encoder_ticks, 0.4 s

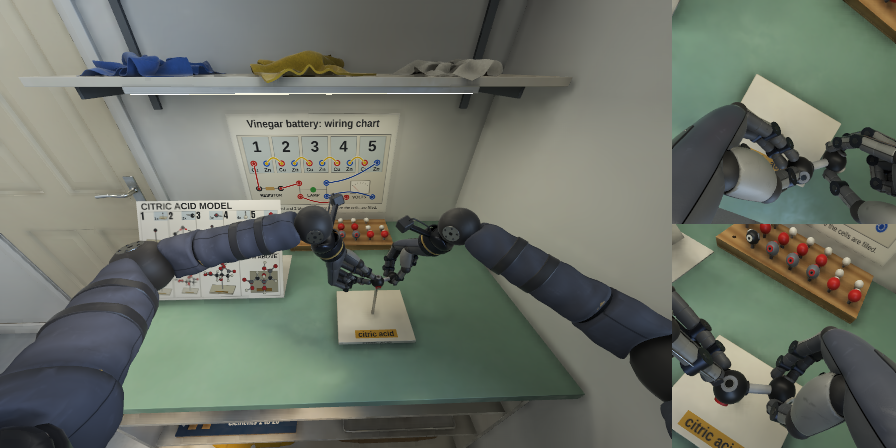R joints 74 29 -72 91 75 -70 41, 561 -21 138, -32 22 -92, 89 41 -21, 21, tips 15 29 124, 25 64 125, 5 68 126, -10 43 56, -22 42 51. L joints 74 40 -73 111 75 -75 151, 519 38 164, 10 -85 -52, -28 -53 80, 4, tips 16 -38 124, 24 -57 126, 7 -57 125, -10 -40 66, -21 -39 60. Torso joints 710. Base. Head 14 35. Camera 134 23 589, 79 20 -57, 25 -97 0
2889,2380,1234,3079,2905,1252,2518,21,15,29,124,25,64,125,5,68,126,-10,43,56,-22,42,51,2893,2508,1214,3312,2904,1195,3769,4,16,-38,124,24,-57,126,7,-57,125,-10,-40,66,-21,-39,60,710,0,0,2048,2212,2448

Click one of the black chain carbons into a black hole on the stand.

2889,2379,1235,3079,2904,1251,2520,27,14,26,124,24,67,125,4,71,126,-10,43,55,-21,42,51,2895,2511,1216,3313,2908,1189,3769,0,16,-40,124,24,-57,126,6,-55,125,-10,-40,66,-21,-40,60,710,0,0,2048,2211,2448
